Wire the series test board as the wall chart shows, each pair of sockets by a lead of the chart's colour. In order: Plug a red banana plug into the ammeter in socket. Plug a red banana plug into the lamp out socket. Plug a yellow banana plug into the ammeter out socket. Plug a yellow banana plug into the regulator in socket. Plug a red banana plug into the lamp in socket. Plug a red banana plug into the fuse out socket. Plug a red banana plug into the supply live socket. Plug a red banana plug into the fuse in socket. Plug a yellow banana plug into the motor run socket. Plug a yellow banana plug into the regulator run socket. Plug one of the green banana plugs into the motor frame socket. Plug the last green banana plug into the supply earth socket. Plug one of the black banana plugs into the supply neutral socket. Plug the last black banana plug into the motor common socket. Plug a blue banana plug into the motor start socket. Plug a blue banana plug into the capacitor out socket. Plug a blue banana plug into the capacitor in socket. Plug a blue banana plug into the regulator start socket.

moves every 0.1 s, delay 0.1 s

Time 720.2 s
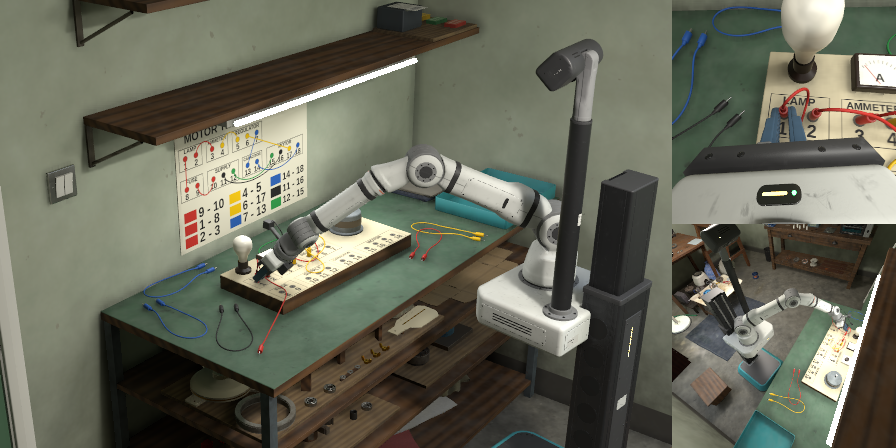C524 R445827879444576533550499586011e558734863

hold
R501499499
R501500499500500500513
hold
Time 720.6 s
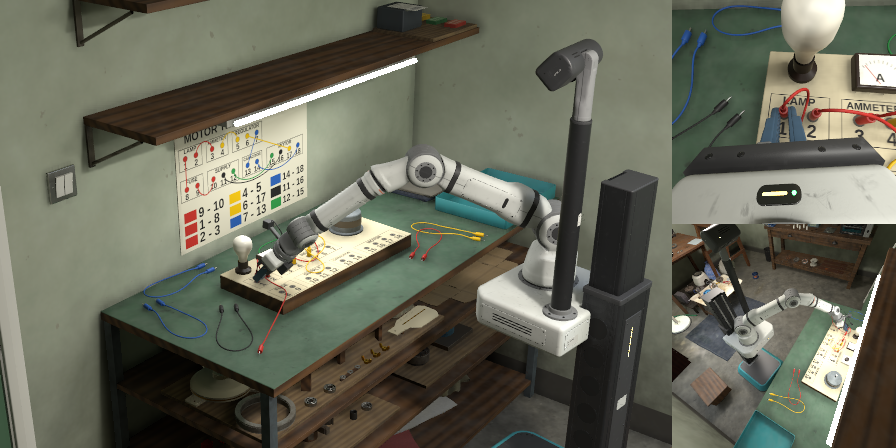C524 R445827879444576533550500586011e558735863

hold
hold
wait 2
R503496499
R506492497
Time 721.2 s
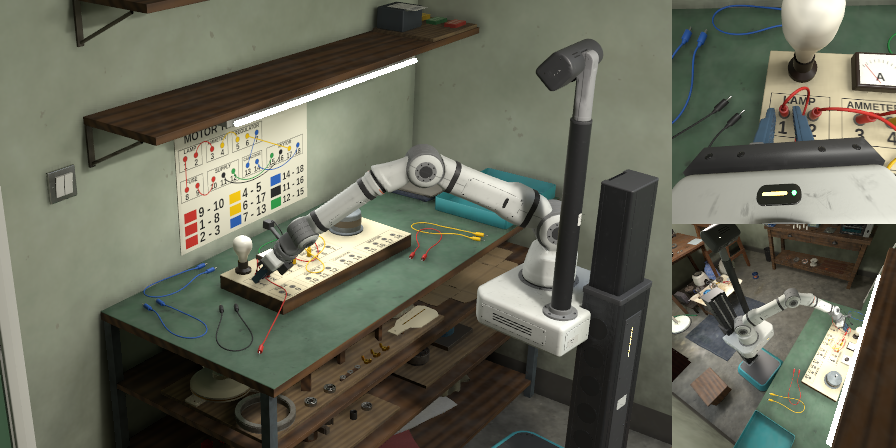C524 R445827879444576533550500586024e558734863

R510484494500500499500
R514479491500500499504
R518469488
R522463485499501500500
